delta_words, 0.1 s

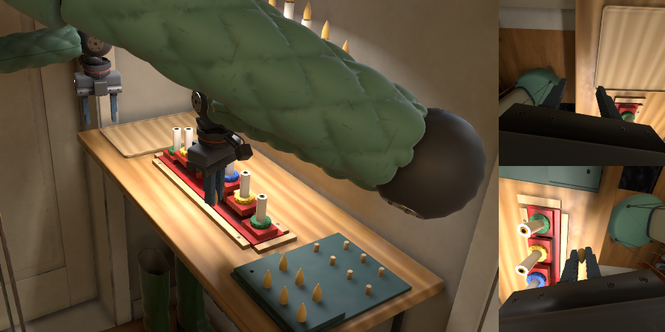R -42 569 944, 0 100 0, -58 0 -81, 14. L -359 578 1329, 0 100 0, 92 0 38, 56. Base. Camera 684, 2 47 88, 100 -5 0

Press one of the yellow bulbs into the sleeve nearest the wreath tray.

R left 28 up 10 away 47 tipaway 0 close 14 L right 0
